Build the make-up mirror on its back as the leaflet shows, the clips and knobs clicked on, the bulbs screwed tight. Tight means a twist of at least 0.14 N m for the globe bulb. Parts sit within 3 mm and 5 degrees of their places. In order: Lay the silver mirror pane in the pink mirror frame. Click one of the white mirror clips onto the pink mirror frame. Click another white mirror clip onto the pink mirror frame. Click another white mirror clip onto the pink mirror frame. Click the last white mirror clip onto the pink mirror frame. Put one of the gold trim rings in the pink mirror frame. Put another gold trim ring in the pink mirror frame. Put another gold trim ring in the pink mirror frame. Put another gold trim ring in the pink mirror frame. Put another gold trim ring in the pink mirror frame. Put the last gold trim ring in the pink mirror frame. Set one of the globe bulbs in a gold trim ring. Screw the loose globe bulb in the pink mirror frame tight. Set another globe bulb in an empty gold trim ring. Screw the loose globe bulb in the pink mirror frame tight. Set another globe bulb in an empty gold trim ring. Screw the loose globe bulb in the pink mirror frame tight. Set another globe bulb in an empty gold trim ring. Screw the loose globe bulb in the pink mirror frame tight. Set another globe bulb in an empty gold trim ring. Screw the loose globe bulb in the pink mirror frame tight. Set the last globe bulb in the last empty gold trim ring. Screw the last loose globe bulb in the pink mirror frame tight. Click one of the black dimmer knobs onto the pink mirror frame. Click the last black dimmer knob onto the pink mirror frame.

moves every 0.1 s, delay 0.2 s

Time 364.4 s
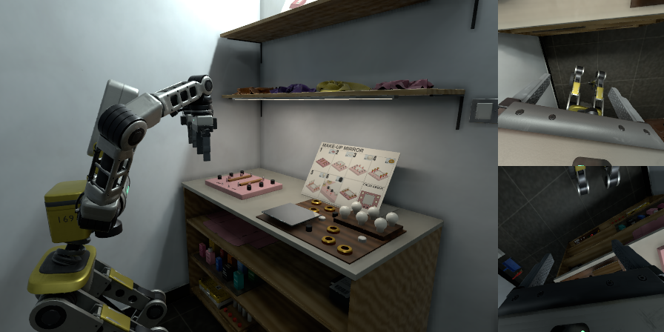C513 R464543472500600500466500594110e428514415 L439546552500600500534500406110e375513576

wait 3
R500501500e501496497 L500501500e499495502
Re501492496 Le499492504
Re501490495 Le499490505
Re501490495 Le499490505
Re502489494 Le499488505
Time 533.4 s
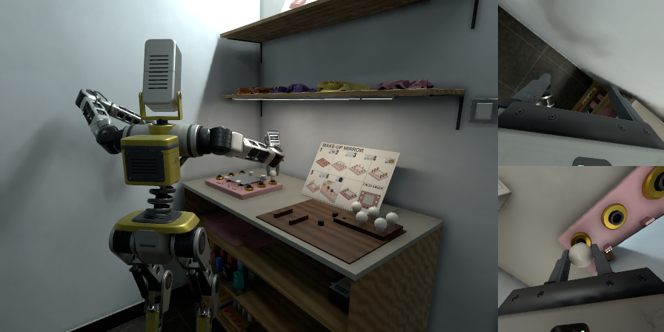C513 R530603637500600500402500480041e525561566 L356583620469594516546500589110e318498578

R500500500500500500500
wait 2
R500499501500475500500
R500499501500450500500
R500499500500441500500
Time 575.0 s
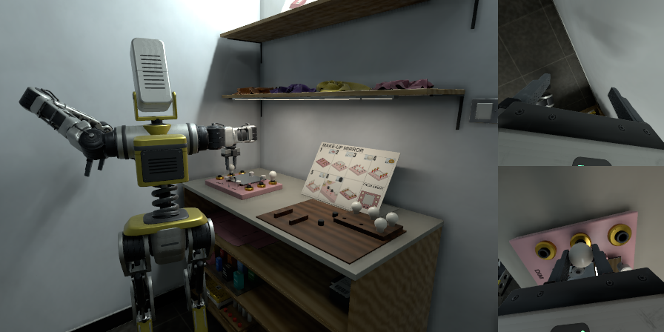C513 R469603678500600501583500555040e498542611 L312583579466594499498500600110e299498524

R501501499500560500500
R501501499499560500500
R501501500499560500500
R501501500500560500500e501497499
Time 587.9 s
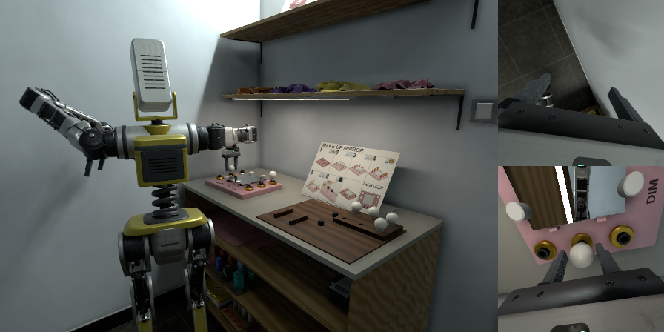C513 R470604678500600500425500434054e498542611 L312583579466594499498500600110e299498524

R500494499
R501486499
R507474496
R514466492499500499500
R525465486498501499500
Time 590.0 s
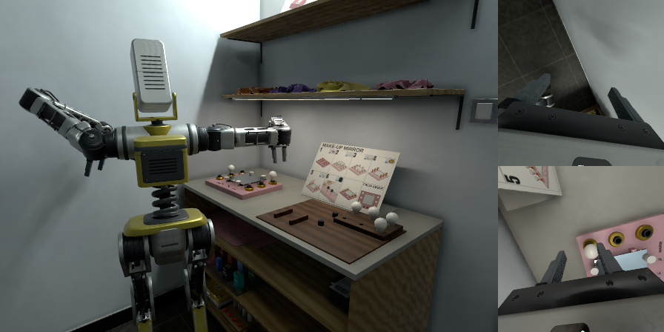C513 R542583631507599490420500440058e534538567 L312583579466594499498500600110e299499524

R538505461498501498500
R537505460
R535505459499501499500
R534505458498502499500
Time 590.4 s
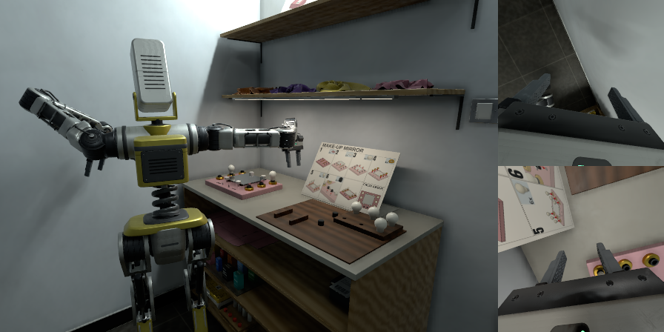C513 R559586615509599487420500441058e537539553 L312583579466594499498500600110e298499524

R533505458498502498500
R532505457498501498500
R531505455498501499500e496500476
R530506454498501499500e496501476
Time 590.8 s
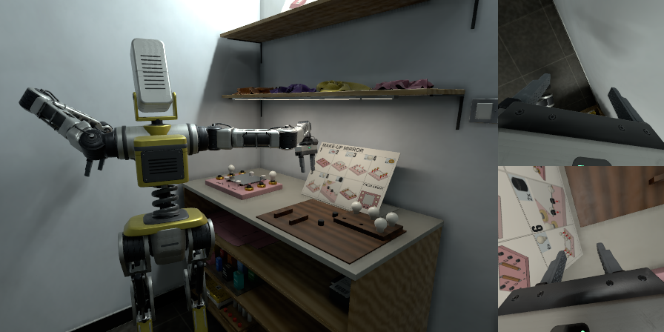C513 R574588596511598485418500443058e537538541 L312583579466594499498500600110e299499524

R529506454498501499500e495501478
R527506453498501498500e496501480
R526507453498501498500
R526507453498501498500
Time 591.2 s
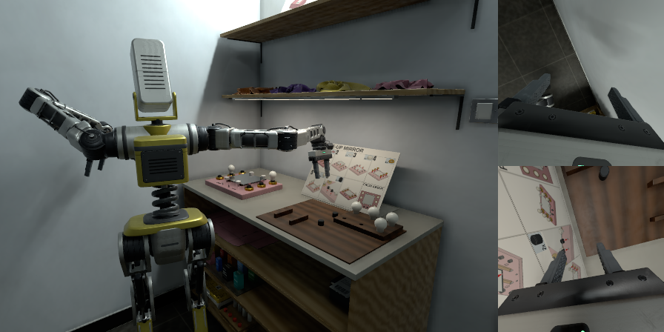C513 R587590576512598482417500444058e536538531 L312583579466594499498500600110e299499524

R525506452498502499500
R524507452498502499500e496502489
R524507452498501498500e498505492
R524508453498501498500
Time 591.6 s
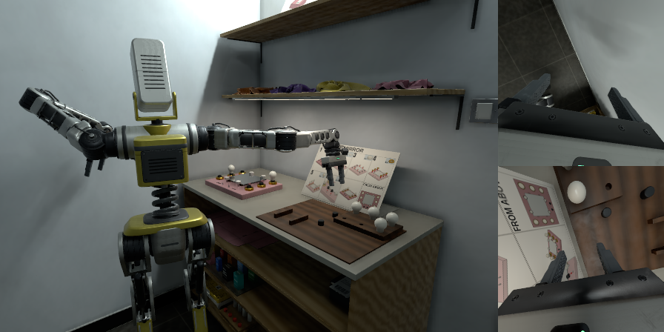C513 R598593555513597479416500446058e534538523 L312583579466594499498500600110e298499524

R522509455498502498500
R518509463498501499500
R513507473498501499500
R507506486
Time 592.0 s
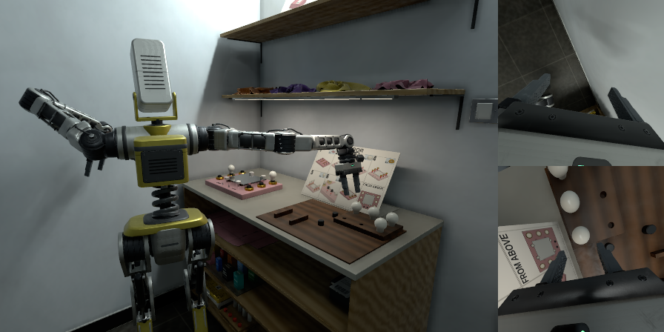C513 R608597535515596476415500447058e533540521 L312583579466594499498500600110e299499524

R502505496
R500503501
hold
hold
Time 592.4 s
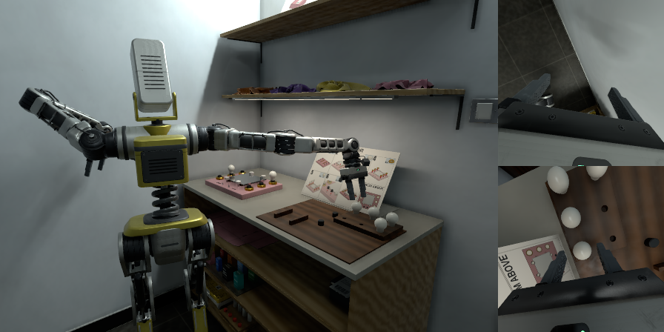C513 R611600530515596475415500448058e534541523 L312583579466594499498500600110e299499524

R500506502
R500513502500500500496
R500519502
R500522501500500500497
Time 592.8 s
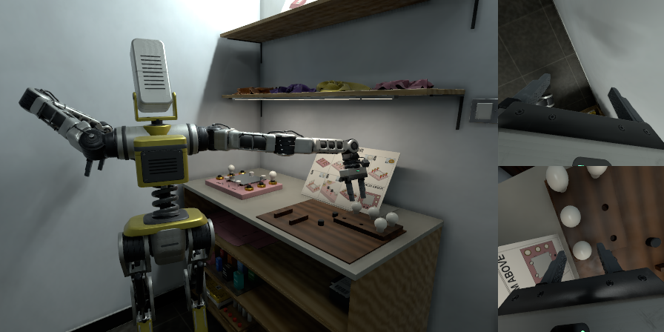C513 R611602531515596475415500448056e534542523 L312583579466594499498500600110e299499524

R500520501
R500515501
R499508500
hold
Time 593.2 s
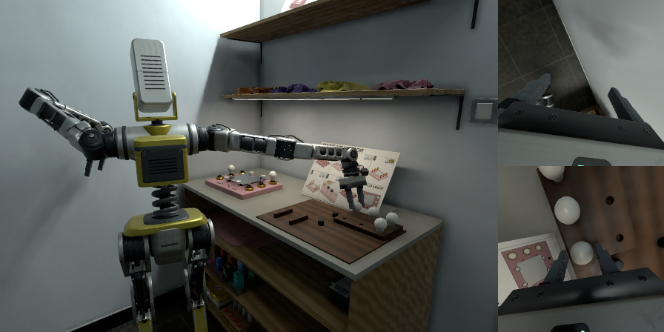C513 R611610531515596475415500448051e534546525 L312583579466594499498500600110e299499524

hold
R500500500500500500496
hold
R500500500500500500496
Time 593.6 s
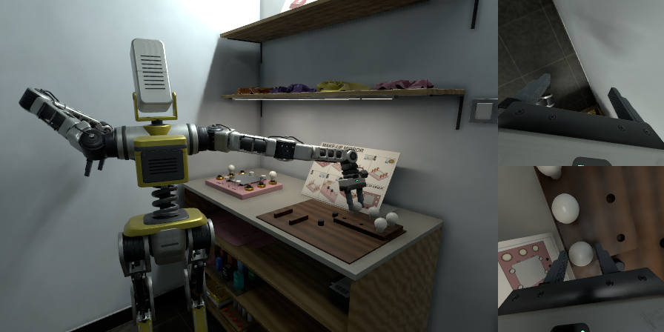C513 R610611531515596475415500448048e534547525 L312583579466594499498500600110e299499524

hold
R500500500500500500496
hold
R500500500500500500496
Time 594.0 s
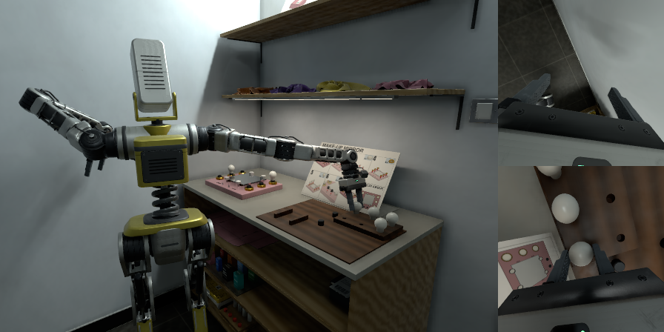C513 R610611531515596475415500448041e534547525 L312583579466594499498500600110e299499524

hold
R500500500500500500496
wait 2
R500493500
R500484500
R500471501500498500500
R499460505500495500500e498482491
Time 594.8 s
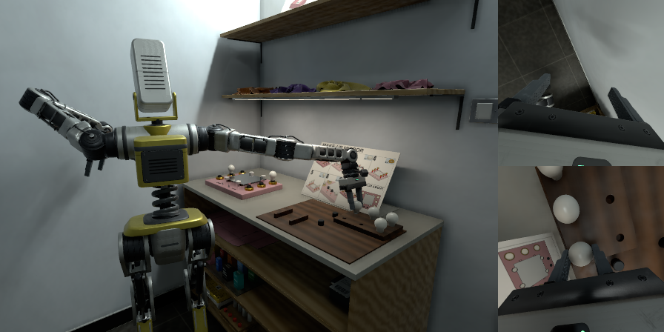C513 R611609531515596475415500448040e534546525 L312583579466594499498500600110e299499524

R499452514500489500500e497479491
R498452523500482500500
R496458534500475500500
R494465542500469500500
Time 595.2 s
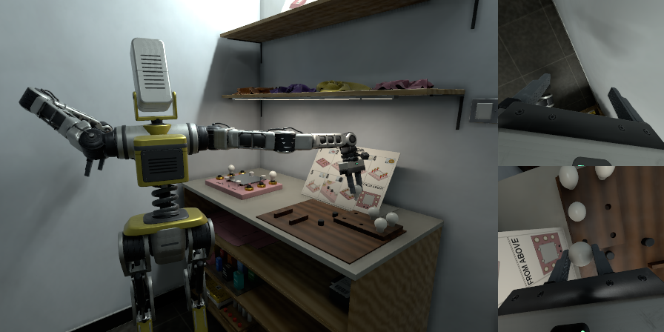C513 R610591535519596477422500438040e533539521 L312583579466594499498500600110e299499524

R492475549500466500500
R490482552500465500500e502495505
R487488554500465501500e503500508
R485491555500466501500e504501511
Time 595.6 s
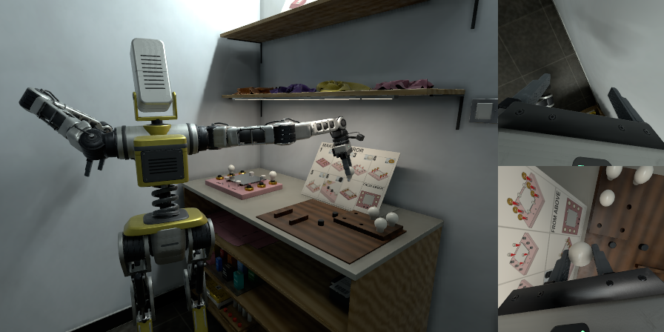C513 R607578554527595488458500409040e533531520 L312583579466594499498500600110e299499524

R482494555500467500500
R479497555501469500500
R476499553501471500500
R474499552500472500500e504503515
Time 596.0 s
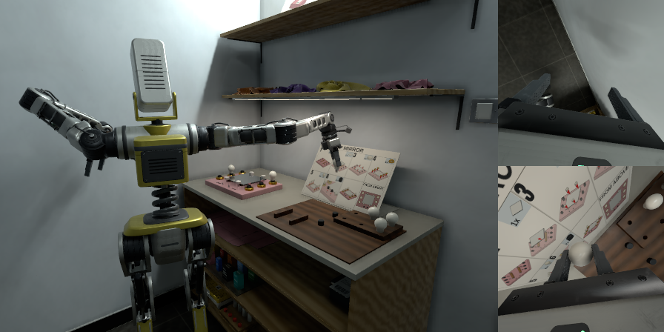C513 R599574578530595502508499400040e534530524 L312583579466594499498500600110e299499524

R471500550500473500500e505506517
R469501550500474501500
R467502548500475501500
R465503546500475500500
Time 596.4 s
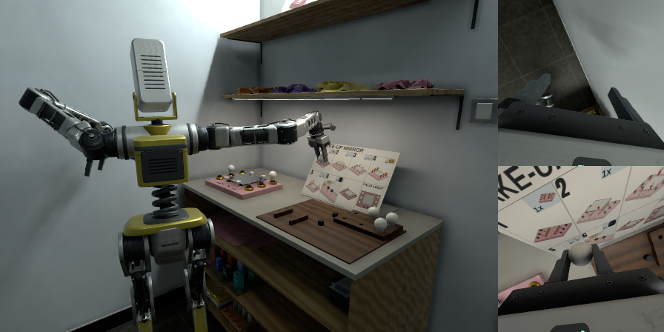C513 R587574600526595514548500412040e536531531 L312583579466594499498500600110e299499524

R464502544501476500500e503506520
R462502543501477500500
R460503541500478500500
R457504539500478500500
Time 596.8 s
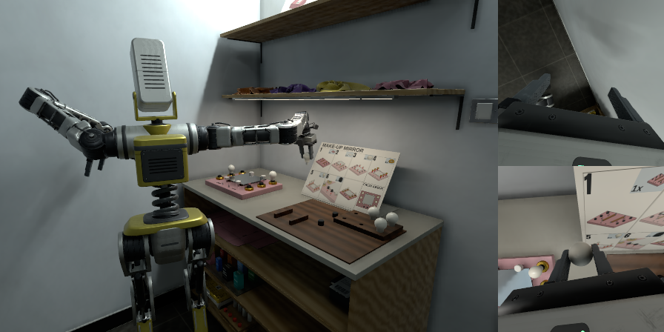C513 R572575620519596523577500436040e537533540 L312583579466594499498500600110e298499524

R456504537500478501500
R455503535500479501500
R453503533500479500500e498505526
R452504531500478500500e497506526
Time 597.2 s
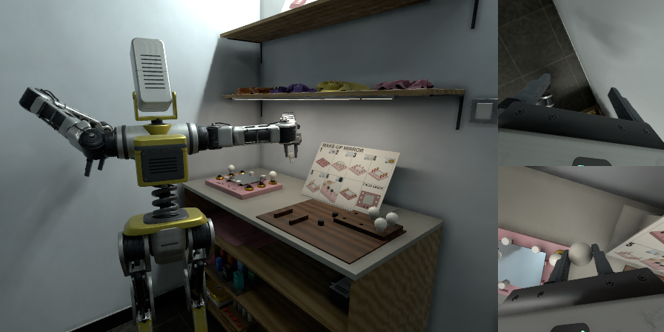C513 R553576637511596527594500465040e537533550 L312583579466594499498500600110e298498524

R451504529500478500500e496505526
R450504527500478501500
R448504525500478501500
R447505523501478500500
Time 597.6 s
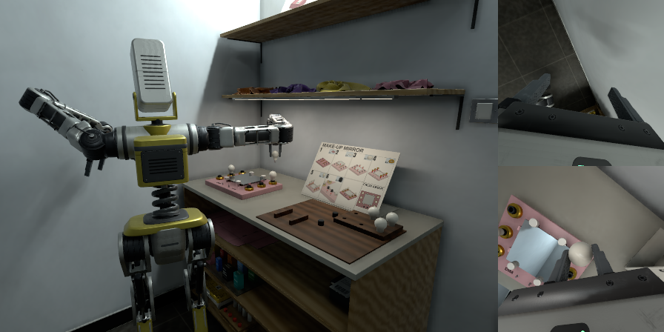C513 R531578650501596529600499497040e536535561 L312583579466594499498500600110e299499524

R446506520501477500500
R446506517500477500500
R445505515500476501500
R444506512500475501500
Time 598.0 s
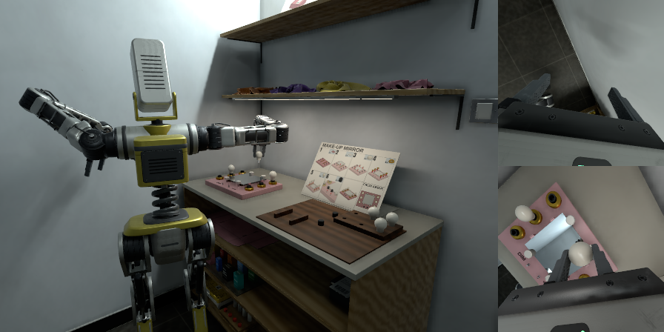C513 R508580659491596528595500531040e532536573 L312583579466594499498500600110e299499524

R444508509500474500500
R444509507500472500500
R444511505500471500500
R445513503500470501500e479503528
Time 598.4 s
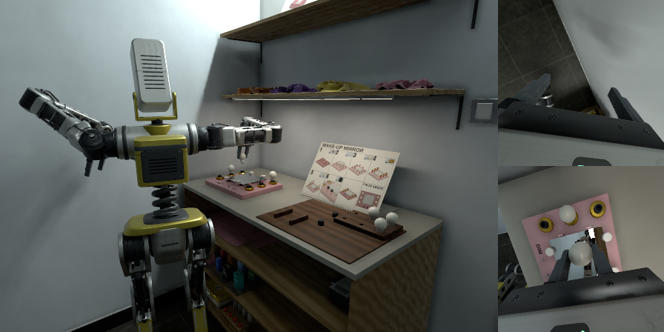C513 R483583664481596522576500565040e526538585 L312583579466594499498500600110e299499524

R447517501500470501500
R452519499500471500500
R465523498500478500500
R479523499500486501500
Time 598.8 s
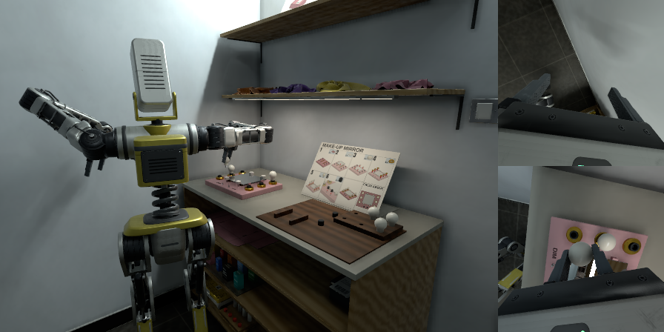C513 R460590665473596512540500592040e517541597 L312583579466594499498500600110e299499524

R491516500
R498509500
hold
hold
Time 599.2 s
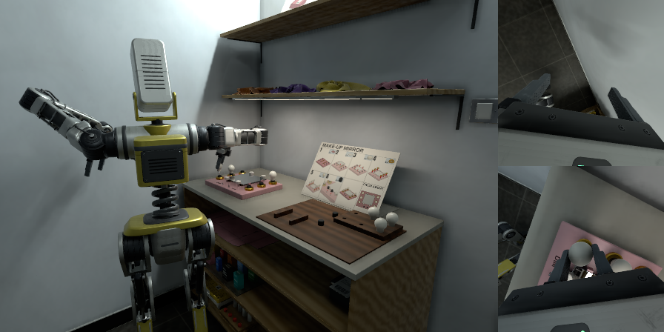C513 R452598664471595506523501597040e511544603 L312583579466594499498500600110e299499524

hold
R502501500
R503502500
R502504500
R501505500
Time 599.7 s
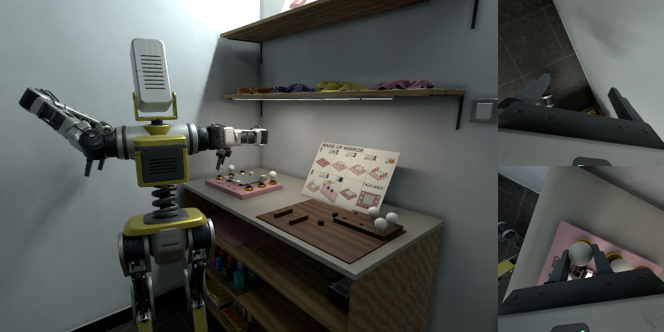C513 R452598664471595507524500597040e511544602 L312583579466594499498500600110e299499524

R500506500
R500506500
R500506500
R500505499
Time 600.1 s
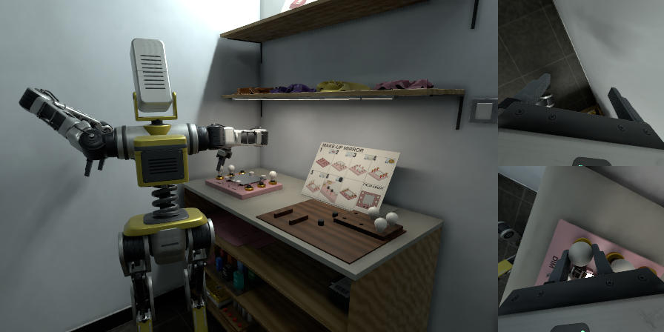C513 R453601664471595507524501597040e511545602 L312583579466594499498500600110e299499524

R500503500
R501503499
R501503499500499499500
hold
hold
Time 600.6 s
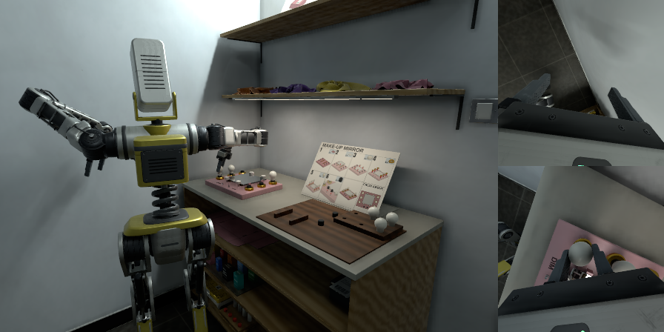C513 R452602664471595507524500597040e511545602 L312583579466594499498500600110e299499524

R501503500500500500512
hold
hold
hold
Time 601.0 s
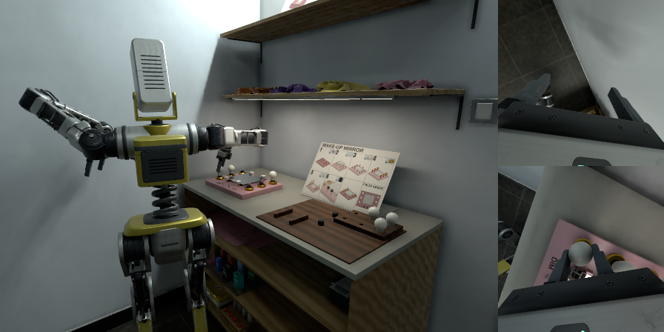C513 R453602664471595507523500597046e511546602 L312583579466594499498500600110e298499524

R499499500499500495500
R500498500497500487500
R500499500496500482500
R501499500496500481500
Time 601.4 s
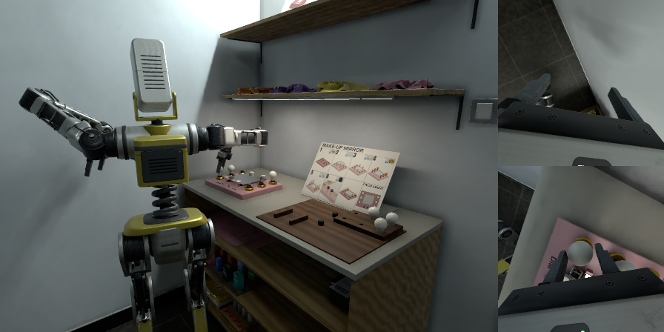C513 R453603664474596506523500597052e510546603 L312583579466594499498500600110e299499524

R502499500496500485500
hold
R500500500500500498500
hold
